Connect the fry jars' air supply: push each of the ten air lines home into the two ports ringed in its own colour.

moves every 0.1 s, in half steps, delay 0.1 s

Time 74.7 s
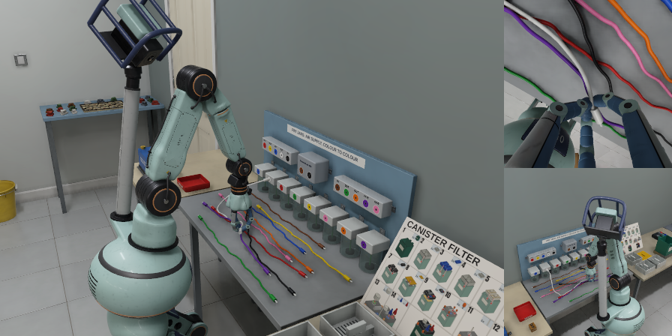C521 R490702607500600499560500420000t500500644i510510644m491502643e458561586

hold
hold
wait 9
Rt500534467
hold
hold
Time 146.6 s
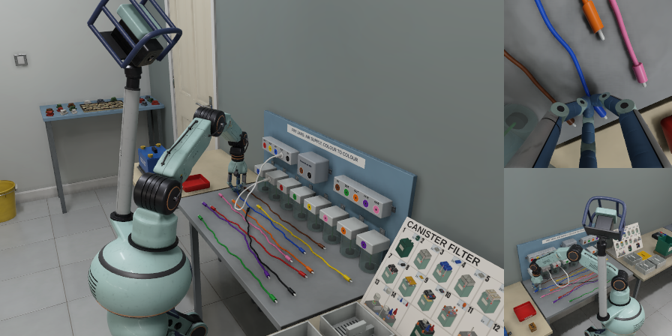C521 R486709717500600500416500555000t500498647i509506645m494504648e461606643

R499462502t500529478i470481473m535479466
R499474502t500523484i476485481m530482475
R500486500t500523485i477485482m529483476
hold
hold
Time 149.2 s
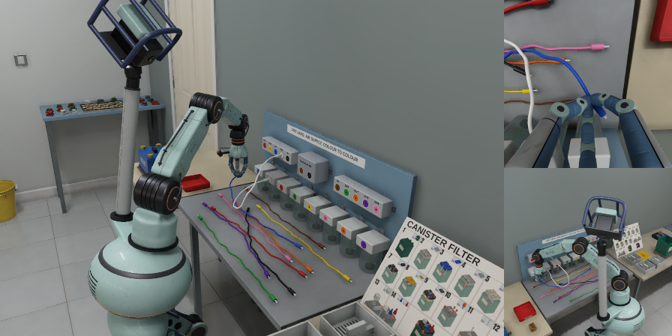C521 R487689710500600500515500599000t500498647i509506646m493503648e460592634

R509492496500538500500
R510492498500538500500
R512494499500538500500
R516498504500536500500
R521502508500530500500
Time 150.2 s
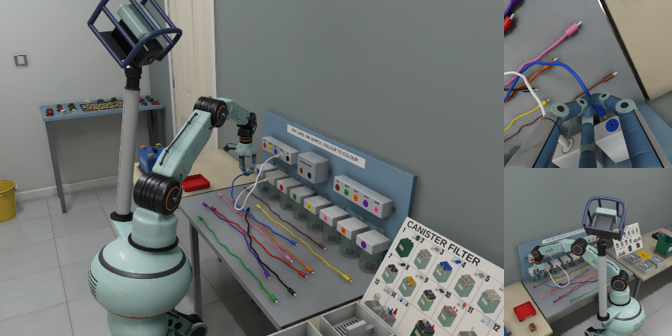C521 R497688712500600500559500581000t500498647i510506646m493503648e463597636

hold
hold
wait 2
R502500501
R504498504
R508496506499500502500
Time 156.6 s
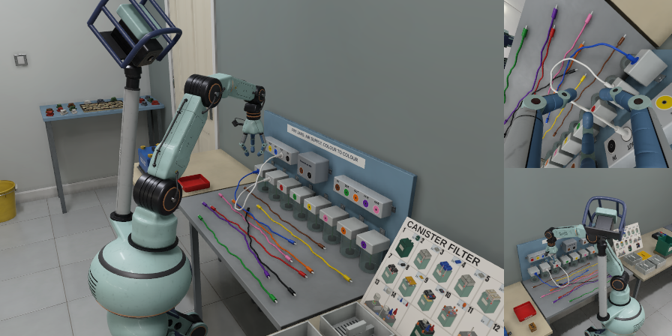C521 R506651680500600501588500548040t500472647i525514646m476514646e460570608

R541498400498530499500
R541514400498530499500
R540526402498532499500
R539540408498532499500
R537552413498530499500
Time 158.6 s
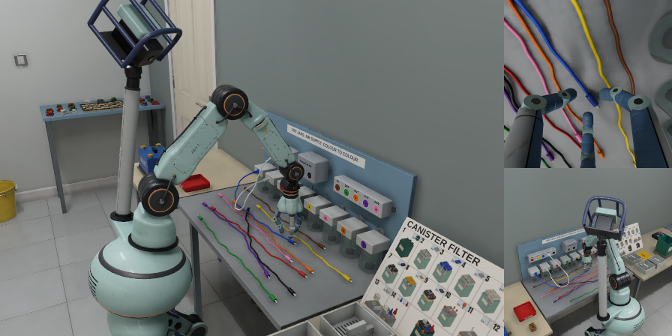C521 R538706607501600499591499458040t500472646i525514646m476514646e483577590

hold
R500500500
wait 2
R498502499t500505500i496498500m503498500
R497506496502496501500
R496510496502494501500t500505500m503498500
R496510496500494500500t500501500
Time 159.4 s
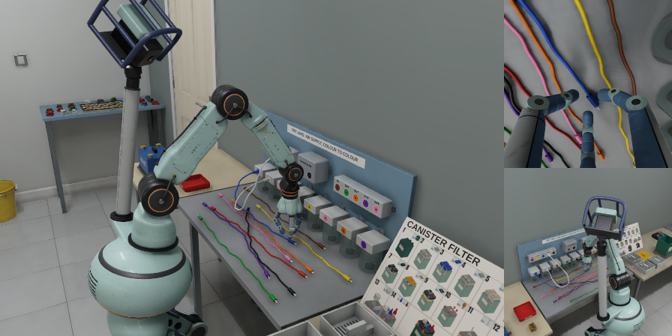C521 R537707606500600500592500460032t500477646i521512646m478512646e484577590

R497510496500494500500t500510496i488493495m512493495
R499510497502492501500t500502499i498499499m502499499
R499510497502492501500t500510496i488493495m512494495
R498510499t500495502i504502503m496502503
R498510499500498500500
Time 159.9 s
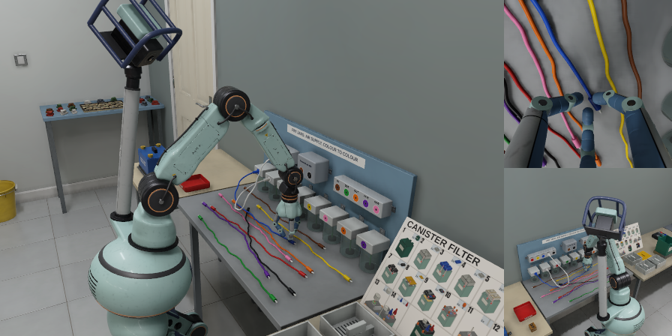C521 R536710606500600500594500466014t500485644i512507643m487507643e485578590

R500512500
R500512500i503502501
R500512500m499501500
R500510500
R500510500
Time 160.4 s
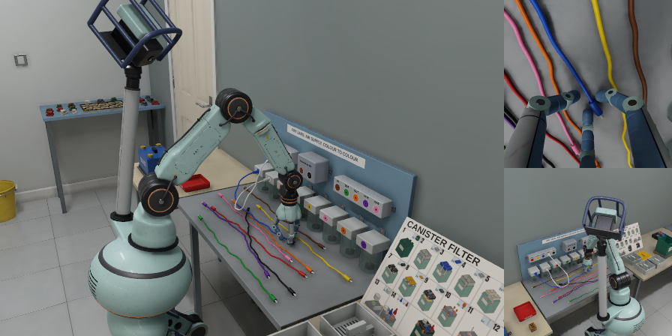C521 R536713606500600500594500466027t500478646i519511647m481511646e487580590

R500512500
R500500500
Rm500501501
hold
hold
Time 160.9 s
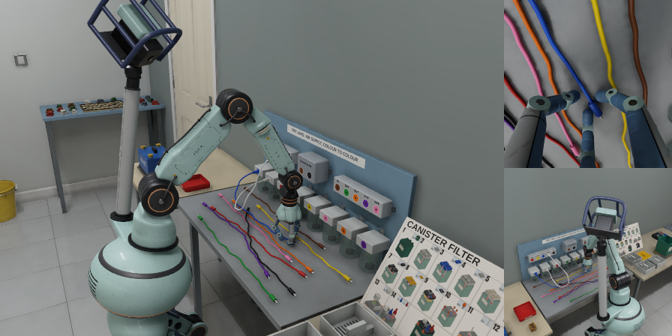C521 R536713606500600500594500466028t500478646i519511646m481511646e487580590

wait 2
R499502502500498500500t500504500i496498500m504498500
hold
Rt500504500i496497500m504497500
Rt500504500i496497500m504497500
Rt500504500i496498500m504498500
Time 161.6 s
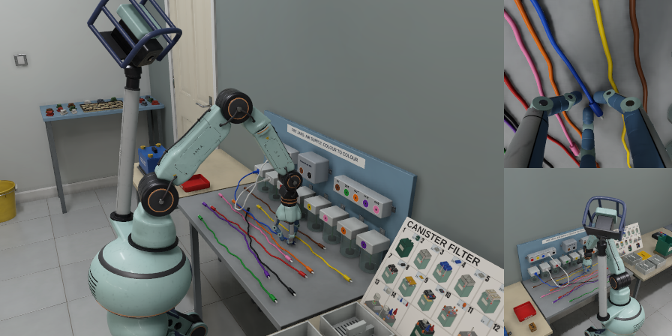C521 R536713606500600500594500467019t500482646i515509646m485509646e487580591

Rt500504500i496498500m504498500
Rt500504500i500501500m505498500
Rt500504501i501500500m505497500
Rt500504500m506497499
Rt500505500m506497499
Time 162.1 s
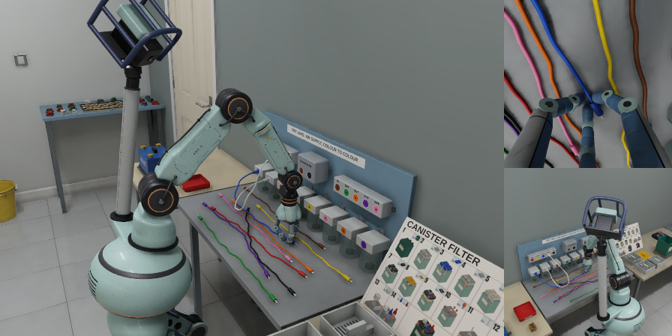C521 R536713606500600500594500467012t500488647i515508647m489506647e487580590

Rt500506500m506497500
Rt500505500
Rt500505500m506497499
Rt500506499i498500499m507497498
R499506502t500506499m508496498
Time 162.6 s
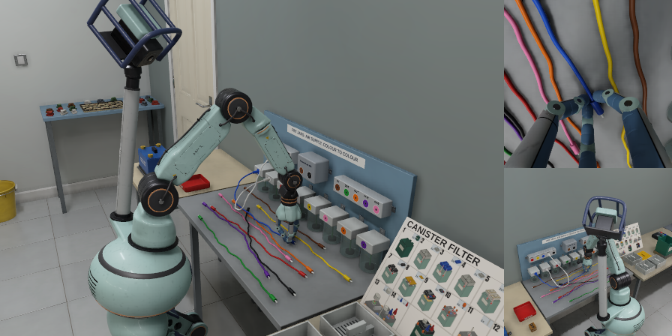C521 R536712605500600500594500467006t500495648i516508648m492504648e486580590

hold
Rt500504498i497499499m505497498
Rt500515491i483491491m519489487
Rt500529479i466482474m535480468
R499504502t500539464i456476453m545474444
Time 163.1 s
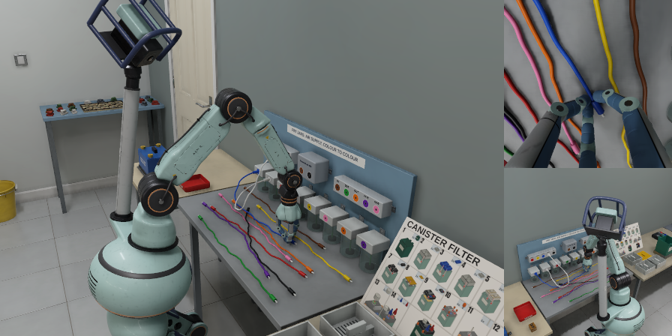C521 R536712605500600500594500467002t500497647i514507646m493504648e486580590

R499492502t500541460i456475448m546473437
R500478500t500540461i457475450
R500464500t500539462m546473438
R500456500
R500460500
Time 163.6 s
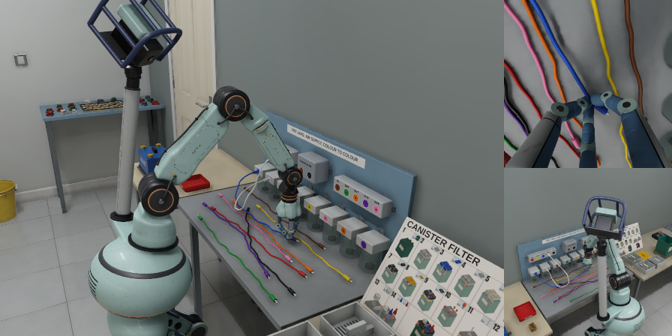C521 R536707606500600500594500467000t500499646i511507645m494505648e483576589

R500472500
R500486500
hold
hold
hold
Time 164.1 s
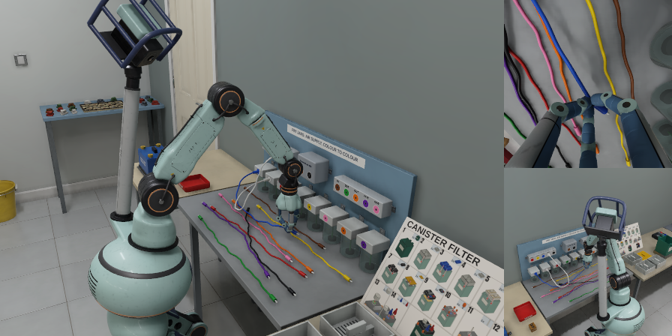C521 R536702606500600500594500467000t500499646i510507645m494505648e480574588

hold
hold
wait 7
Ri459475451
hold
hold
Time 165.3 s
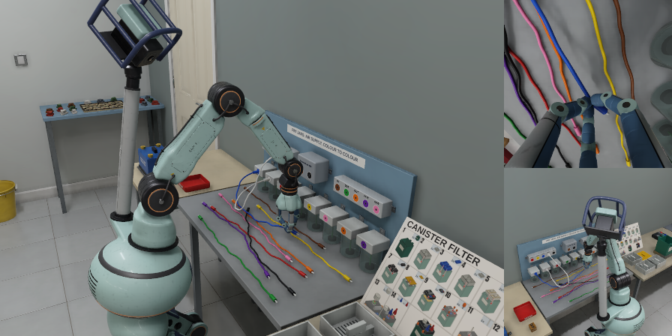C521 R536702606500600500594500467000t500499646i510507645m494505648e480574588

hold
hold
hold
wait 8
R500476504500496500500
R496454513501492498500
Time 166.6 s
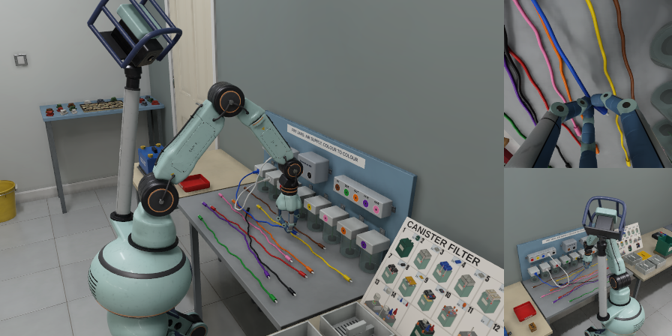C521 R536701606500600500595500467000t500499646i510508645m494505648e479573588

R487436536499484497500
R479430559498474499500
R477426573499470497500
R472428578499468497500
R471430580499468497500
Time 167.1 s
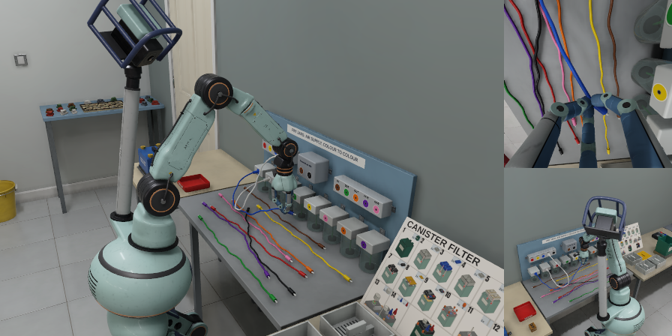C521 R531683620503600500599497488000t500499646i510508645m494505648e467566589

R471430584499468497500
R472436582501470498500
R470438581501470498500
R469438585499468497500
R470440586499468497500
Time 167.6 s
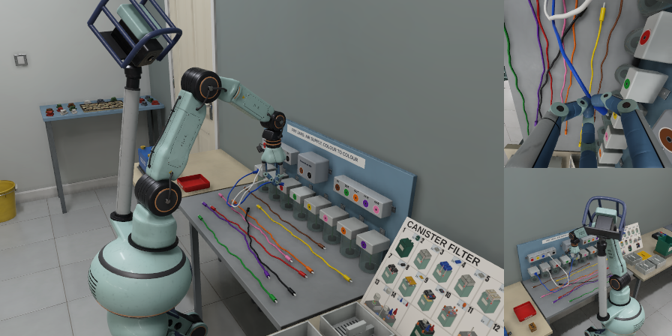C521 R523664642506600500598494518000t500499646i510508644m494505648e459563592

R471444589501468498500
R469450592501468498500
R466462595502468496500
R466474599504468497500
R466488604504468497500
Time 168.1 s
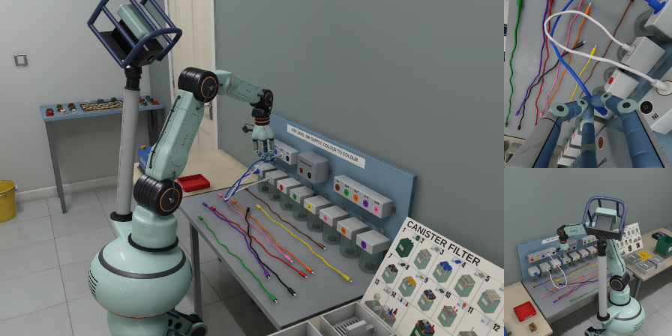C521 R515652665509600501589491544000t500499646i509508644m494504648e458565598

R471502602502470496500
R492520592501472498500
R515536572503476499500i460474452
R529536550503484499500
R531524527
